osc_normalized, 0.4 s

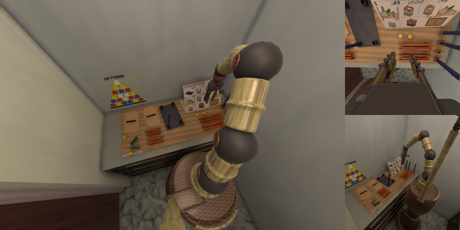R 545 -275 331, -1 2 -100, 4 -100 -2, 42. Base. Camera 45 170 1054, 51 -14 -85, -26 -96 0

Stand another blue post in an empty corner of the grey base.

[0.007, -0.583, -0.073, 0.001, -0.007, -0.015, 0.36, 0.000, 0.000, 0.000]
